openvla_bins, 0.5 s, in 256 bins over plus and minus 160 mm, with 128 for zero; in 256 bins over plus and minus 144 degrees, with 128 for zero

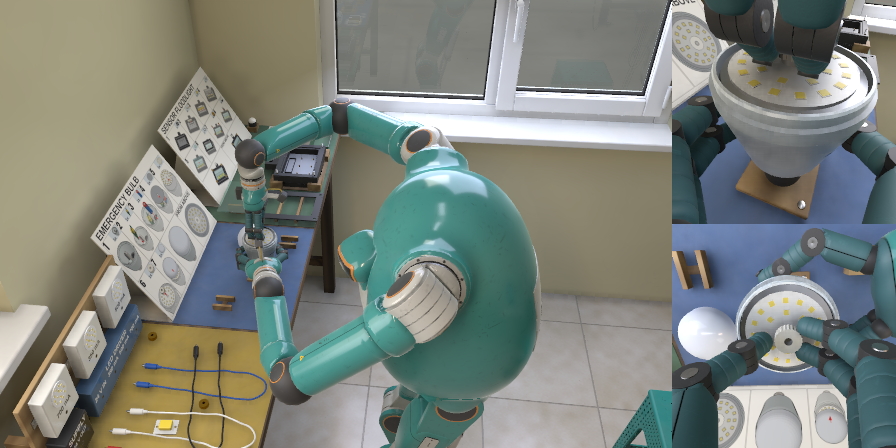R -200 17 1754, 2 78 63, -12 62 -77, 18, tips 0 -18 145, 12 18 146, -12 17 146. L -201 71 1791, -19 -37 91, 98 -15 15, 70, tips 0 47 145, 12 -41 147, -12 -38 146. Base. Camera 1244, -2 -79 -62

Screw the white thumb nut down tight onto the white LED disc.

126 129 127 127 85 94 36 128 128 128 128 128 127 128 129 127 128 128 128 128 128 128 111 128 128 128 128 128 128 128 128 128 128 128 128
